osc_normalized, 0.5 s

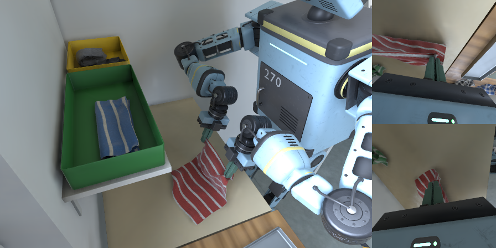R 349 -62 910, 31 0 -95, -95 10 -31, 2. L 344 125 911, 30 1 -95, -1 100 0, 2. Base. Camera 669 521 1553, -29 -71 -65, -93 36 1

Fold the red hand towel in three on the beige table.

[-0.272, 0.005, -0.301, 0.004, 0.187, -0.001, 0.95, -0.274, 0.001, -0.296, -0.005, 0.196, -0.004, 1.00, 0.000, 0.000, 0.000]
